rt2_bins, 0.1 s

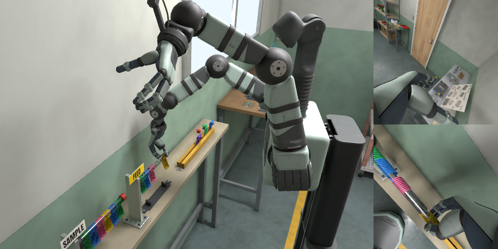R 529 -117 1015, -57 16 -81, 78 -21 -59, 19, tips 12 24 104, 20 55 105, 5 56 105, -8 36 47. L 441 421 1549, 79 44 -43, 60 -71 36, 81, tips 13 10 103, 18 -89 104, 3 -89 105, -11 -90 102. Base. Camera 226 963 1774, 16 -86 -48, -98 -19 1

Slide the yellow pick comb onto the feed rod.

0 128 128 128 128 128 128 175 128 126 128 128 130 128 128 130 128 128 128 128 128 128 128 128 128 128 0 128 128 128 128 128 128 128 128 128 128 128 128 128 128 128
